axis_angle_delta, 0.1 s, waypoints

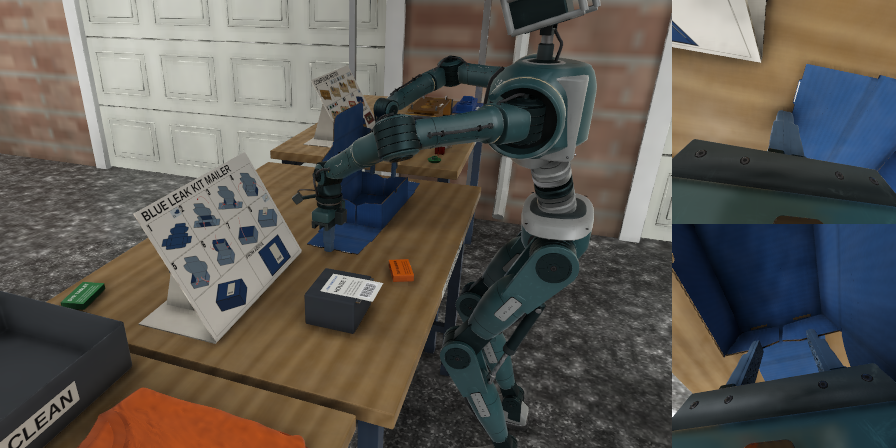R 474 -124 88, 2 0 -100, 100 -4 2, 62. L 487 300 12, 1 1 -100, -4 -100 -1, 0. Base. Camera -22 1470 666, 35 -84 -42, -92 -38 -1

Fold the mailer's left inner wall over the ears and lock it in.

right position: 0.0 0.0 -1.6; rotation: 0.51 0.86 -0.04 0.4; gripper: 6.3
left position: 0.1 -0.8 1.0; rotation: -1.00 0.02 0.02 3.6
base: 0.0 0.0 -0.1
